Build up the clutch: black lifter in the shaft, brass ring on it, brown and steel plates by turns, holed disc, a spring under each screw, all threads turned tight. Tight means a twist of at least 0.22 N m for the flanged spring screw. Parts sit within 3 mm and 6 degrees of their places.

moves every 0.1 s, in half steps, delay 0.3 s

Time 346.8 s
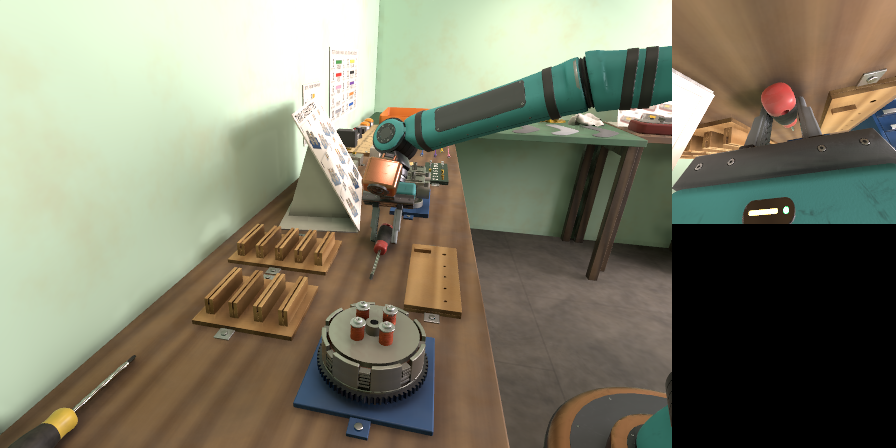C523 R526595443487583445597500477039

R501494498
R501484498
R501468498
R501446498500500500528
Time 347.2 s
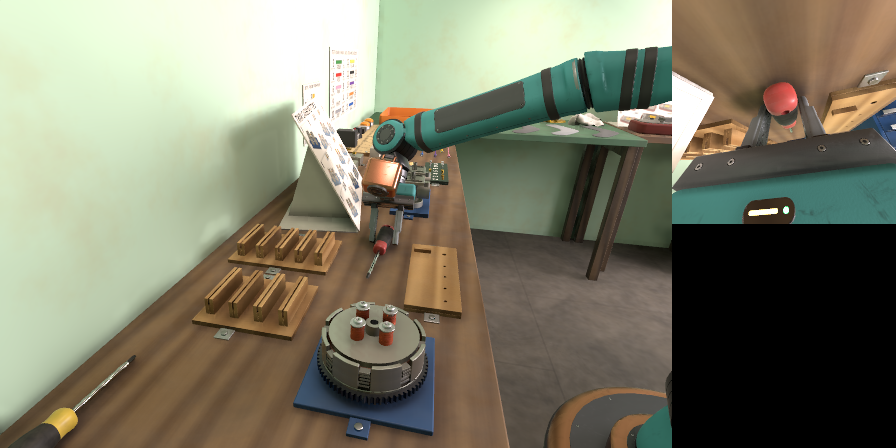C523 R525595443487583445597500477042

R501424498
R501406498
R501390498
R501398498
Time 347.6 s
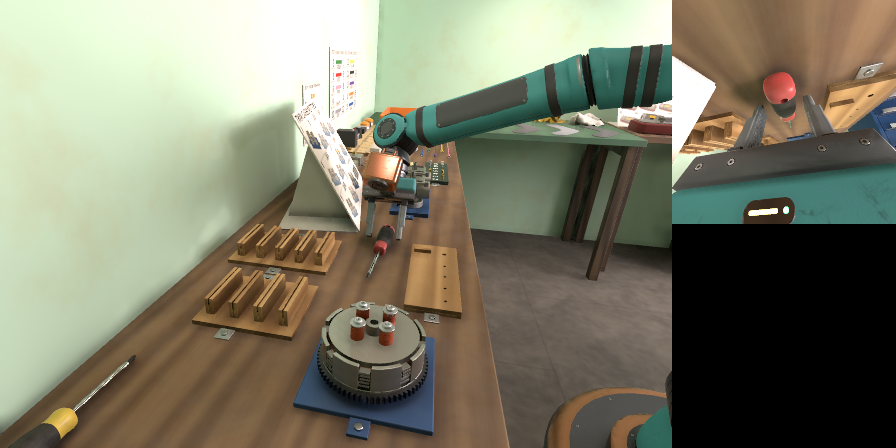C523 R525591443487583445597500477063

R501420498
R501452498
R501476498
hold
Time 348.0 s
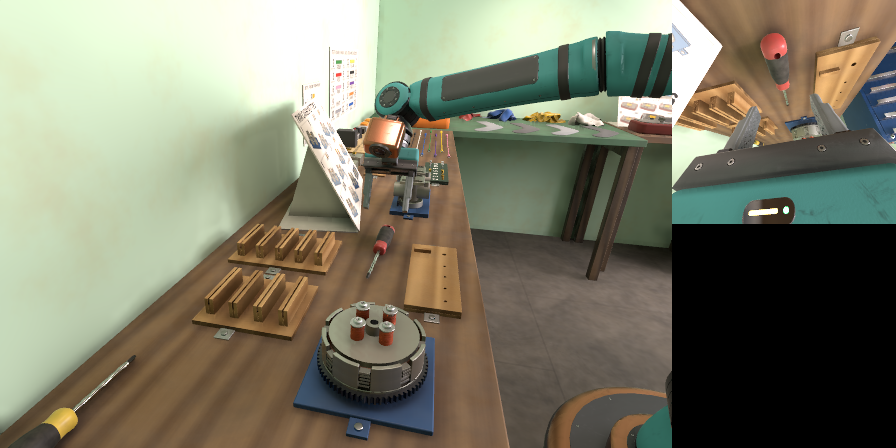C523 R525573443487583445597500477070

hold
hold
hold
hold
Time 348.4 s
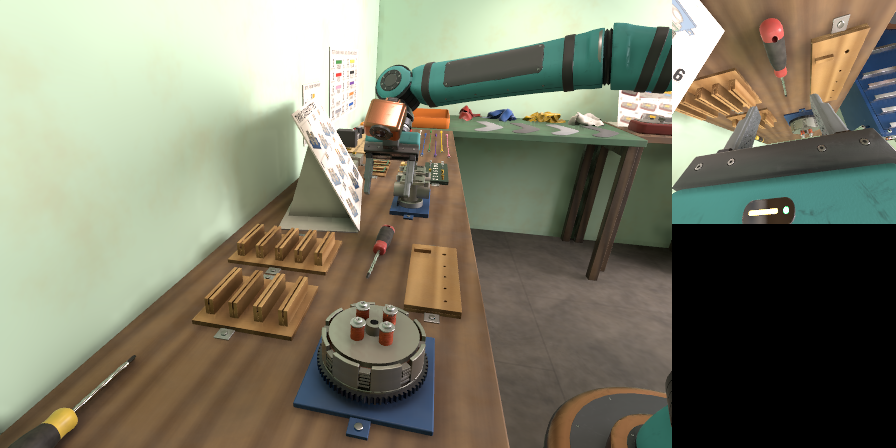C523 R525567443487583445597500477070

R499498497
R500498496
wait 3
R501498498
hold
